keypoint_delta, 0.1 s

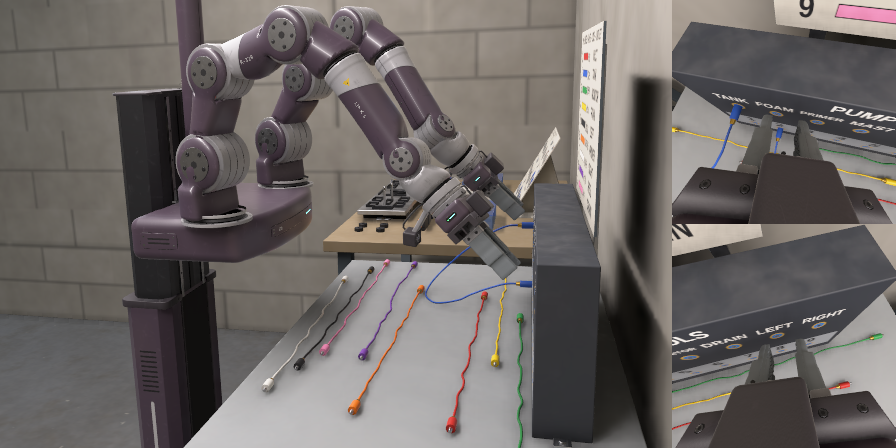R 248 300 1039, 64 71 -31, -36 -8 -93, 29. L 348 285 1402, 72 70 -1, -17 16 -97, 29. Base. Camera 510, -1 21 98, 100 3 0

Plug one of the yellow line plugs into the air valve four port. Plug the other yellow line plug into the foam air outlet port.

R499511524497499480486500485 L497504521506499518495500519 B500500500
